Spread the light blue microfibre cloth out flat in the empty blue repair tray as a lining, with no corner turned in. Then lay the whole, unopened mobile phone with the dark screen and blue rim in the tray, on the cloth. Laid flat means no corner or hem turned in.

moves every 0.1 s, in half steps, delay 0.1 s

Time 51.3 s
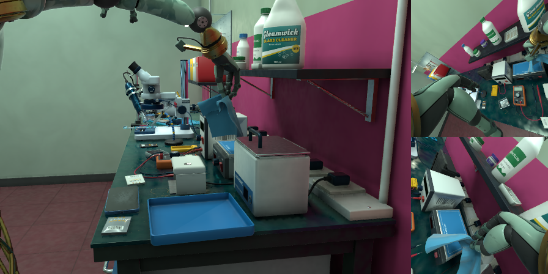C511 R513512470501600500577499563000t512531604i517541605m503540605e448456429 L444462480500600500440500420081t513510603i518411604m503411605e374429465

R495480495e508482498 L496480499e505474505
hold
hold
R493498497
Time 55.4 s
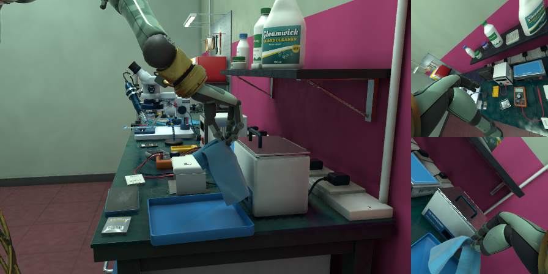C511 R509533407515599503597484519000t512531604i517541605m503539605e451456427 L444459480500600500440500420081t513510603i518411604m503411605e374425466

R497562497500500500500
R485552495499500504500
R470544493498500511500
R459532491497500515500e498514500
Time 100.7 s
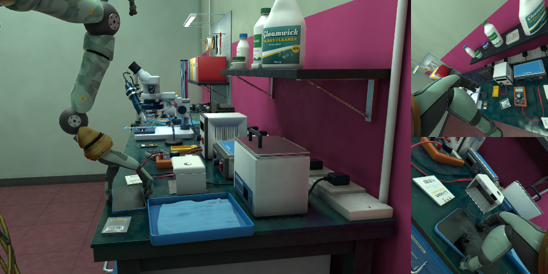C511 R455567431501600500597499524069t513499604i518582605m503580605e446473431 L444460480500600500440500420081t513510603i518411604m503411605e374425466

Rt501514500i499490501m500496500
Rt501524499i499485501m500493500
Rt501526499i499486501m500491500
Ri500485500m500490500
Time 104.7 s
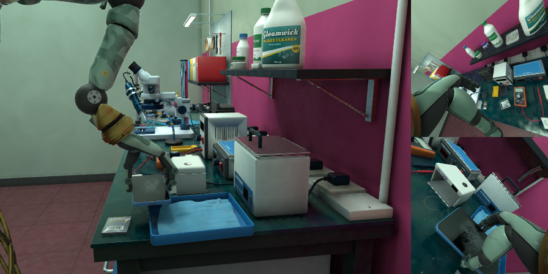C511 R474555410499600501598500522064t512502604i518578605m503579605e462462418 L444459479500600500440500420081t513510603i518411604m503411605e374425466

R575504468500502498500
R572508475500504498500
R563512481
R540522489
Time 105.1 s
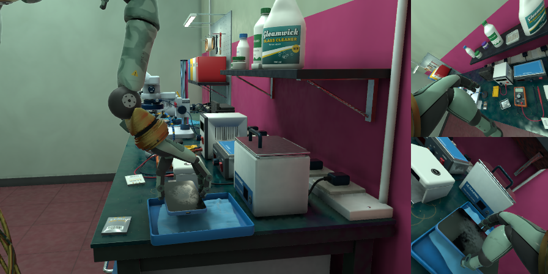C511 R490557404500600501598500520064t512502604i518578605m503579605e469462410 L444460480500600500440500420081t513510603i518411604m503411605e374425466

R518532496
R504530499
R498524498
R496520499
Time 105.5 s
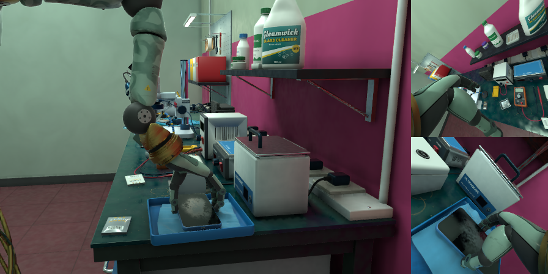C511 R493563404500600500598500520064t512502604i518578605m503579605e469467409 L444459480500600500440500420081t513510603i518411604m503411605e374425466

R496516501
R498508500
Rt502526498i499484500m500490500
hold
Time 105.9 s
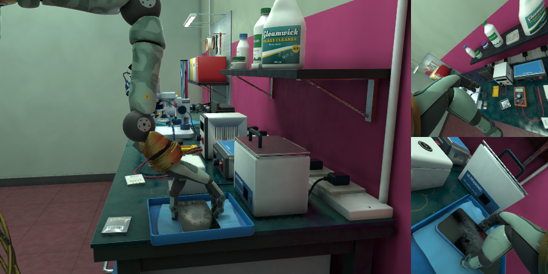C511 R493566404500600501598499520064t512502604i518578605m503579605e469471409 L444459480500600500440500420081t513510603i518411604m503411605e374425466

hold
R498502498t501523499i500486500m500491500
Rt501512501i500494501m500497500
Rt500498501i500502501m500503501
Rt500494500i500505500m500505500
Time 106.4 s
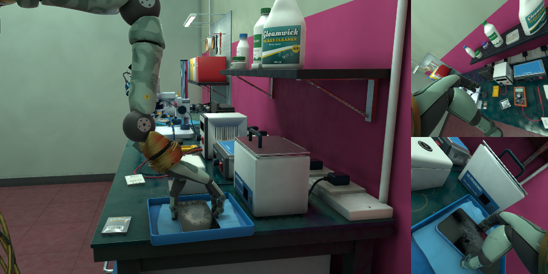C511 R493566404501600501598499520066t512500605i518579606m503579605e469471408 L444460480500600500440500420081t513510603i518411604m503411605e374425466

Rt500494500i500505500m501505501
Rt500494499i500505499m501505500
R498498500t501492498i500505499m501509500
R498492500t501493498m500510500
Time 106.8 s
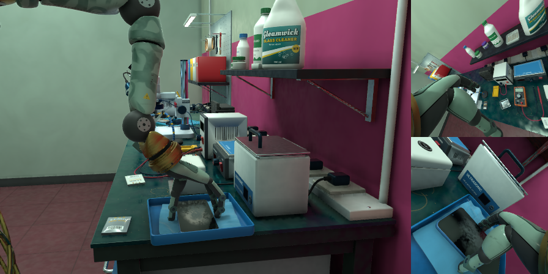C511 R493566404500600501598499520079t512493604i518585605m504584605e469471408 L444460480500600500440500420081t513510603i518411604m503411605e374425466

R498482498t500497500
R496470499m499500500
R492458500t500502501m500497500
R489448498
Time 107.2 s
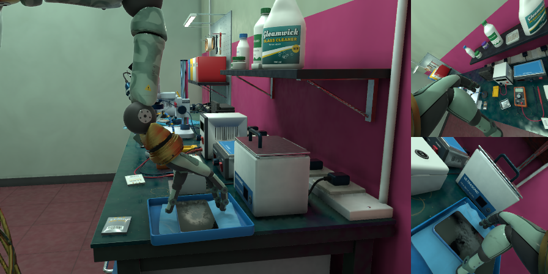C511 R493561404500600501598500520080t513489603i518587605m503590605e469467408 L444460480500600500441500420081t513510603i518411604m503411605e374425466

R483442498t500502501m500498500
R471440498
R464444496
R464452496
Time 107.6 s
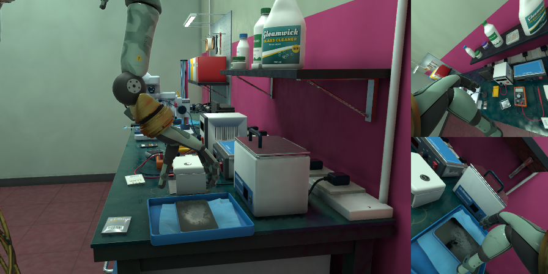C511 R489549403500600501598500520080t513492604i518587605m503587605e468455409 L444459480500600500441500420081t513510603i518411604m503411605e374425466

R469464497
R477478499
R487488499
hold
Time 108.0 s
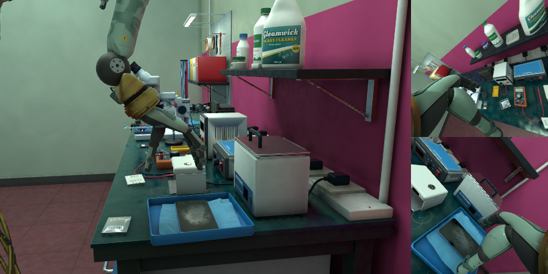C511 R483541403500600500598500520080t513492604i518587605m503587605e466447410 L444459480500600500440500420081t513510603i518411604m503411605e374425466

hold
hold
hold
hold
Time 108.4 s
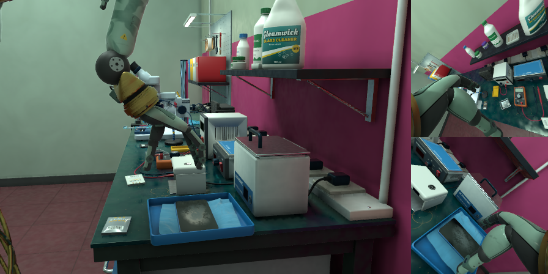C511 R483541403500600500598500520080t513492604i518587605m503587605e466447410 L444460480500600500440500420081t513510603i518411604m503411605e374425466

hold
hold
hold
hold
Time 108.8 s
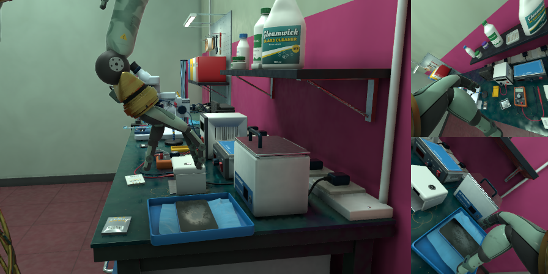C511 R483541403500600500598500520080t513492604i518587605m503587605e466447410 L444459480500600500440500420081t513510603i518411604m503411605e374425466

done
